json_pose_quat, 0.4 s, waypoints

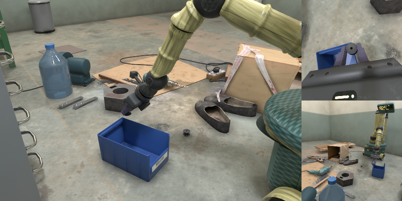R 619 352 171, 62 21 -75, 31 -95 0, 30. Camera -181 772 675, 74 -49 -46, -56 -83 -2
{"arm": {"position": [0.619, 0.352, 0.171], "rotation": [0.057, -0.925, -0.147, -0.347], "gripper": 0.030}}

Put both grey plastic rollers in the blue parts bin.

{"arm": {"position": [0.585, 0.414, 0.155], "rotation": [0.067, -0.922, -0.175, -0.338], "gripper": 0.000}}
